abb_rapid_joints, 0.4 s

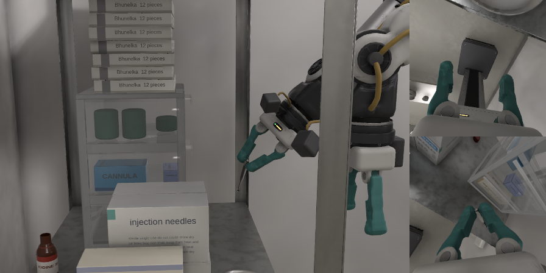R joints -17 3 -10 133 93 -9 34, 485 -158 160, 70 -8 -71, 57 -54 62, 5. L joints -14 7 2 118 0 55 16, 393 87 149, 0 0 -100, 0 -100 0, 72. Torso joints 625. Camera 653 631 362, -11 -97 -19, -99 12 -1
T_ROB_R: MoveAbsJ [-16.9,2.8,-10.0,132.9,93.4,-9.1,34.5], vmax, fine, tool0;
T_ROB_R: g_MoveTo 5.4;
T_ROB_L: MoveAbsJ [-14.0,7.0,1.5,117.8,-0.3,55.1,15.7], vmax, fine, tool0;
T_ROB_L: g_MoveTo 72.0;
Set_torso [624.9];

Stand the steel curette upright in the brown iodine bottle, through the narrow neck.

T_ROB_R: MoveAbsJ [-20.6,3.1,-6.6,129.8,89.1,-15.2,70.8], vmax, fine, tool0;
T_ROB_R: g_MoveTo 0.0;
